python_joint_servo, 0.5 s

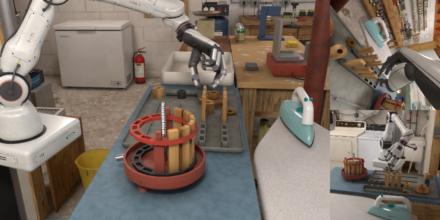R joints -40 24 85 -70 69 23, 659 283 172, 9 -52 -85, 98 18 0, 24, tips 21 44 176, 34 89 178, 9 89 178, -14 57 94, -30 55 85. Torso joints 510. Base. Camera 941 -816 538, -34 86 -38, 93 36 -2
arm.servo_j([-0.694, 0.422, 1.484, -1.214, 1.199, 0.401])
arm.gripper.move(0.024)
arm.move_thumb(0.021, 0.044, 0.176)
arm.move_index(0.034, 0.089, 0.178)
arm.move_middle(0.009, 0.089, 0.178)
arm.move_ring(-0.014, 0.057, 0.094)
arm.move_little(-0.030, 0.055, 0.085)
torso.move(0.510)
base.move(0.000, 0.000, 0.000)

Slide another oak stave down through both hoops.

arm.servo_j([-0.694, 0.427, 1.502, -1.219, 1.175, 0.428])
arm.move_ring(-0.014, 0.057, 0.093)
arm.move_little(-0.030, 0.056, 0.085)
